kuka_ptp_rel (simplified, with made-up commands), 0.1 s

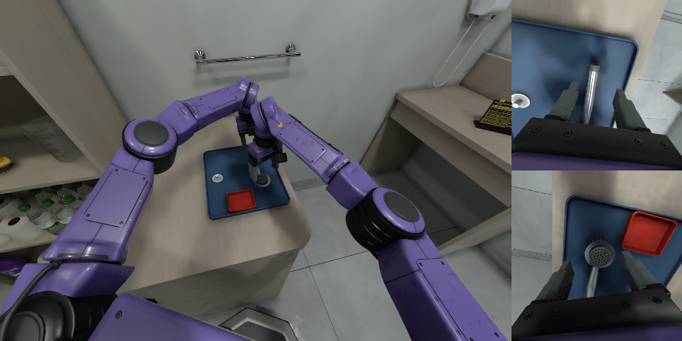R joints 87 -15 104 42 36 122 142, 552 113 91, -1 -1 -100, -78 63 1, 79. L joints 103 16 61 42 93 95 19, 681 191 82, 4 -9 -100, 46 -88 10, 57. Torso joints 632. Base. Head 16 48. Camera 127 23 567, 65 18 -74, 27 -96 0

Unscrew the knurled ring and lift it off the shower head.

R: PTP_REL {A1 0.20, A2 -0.58, A3 -0.21, A4 -0.89, A5 0.02, A6 -0.10, A7 -0.67}
L: PTP_REL {A1 -0.01, A2 0.08, A3 0.02, A4 0.04, A5 0.01, A6 -0.03, A7 -0.03}
